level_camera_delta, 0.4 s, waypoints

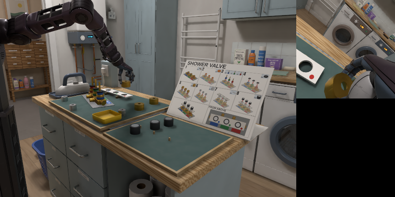R -124 239 1217, 0 100 0, 81 0 59, 45, tips 13 11 105, 20 68 105, 5 68 105, -8 35 47, -18 35 43. Base. Camera 372, 0 27 96, 100 0 0

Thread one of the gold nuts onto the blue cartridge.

R408454478499468501485t500519497i499492499m500489498r499501499l500500500 B500500500
